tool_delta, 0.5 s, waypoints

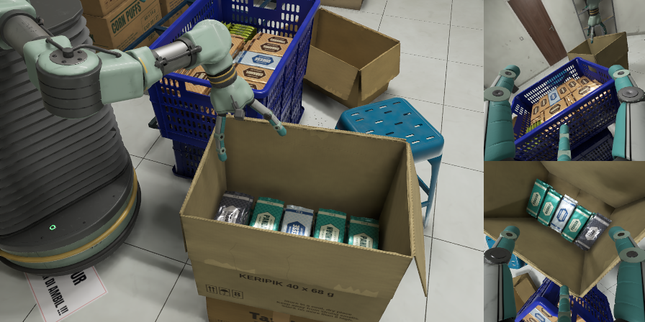R -1 668 722, 31 95 -7, -91 31 26, 142, tips 0 -82 147, 71 41 146, -71 41 147. L -359 578 1329, 80 13 -58, -58 -4 -81, 142, tips 0 82 147, 71 -41 147, -71 -41 147. Camera 1346, -1 73 69, 100 2 0

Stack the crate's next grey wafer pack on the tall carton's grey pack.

R500498497501500500500t500500500i500500500m500500500 L500500500500500500500
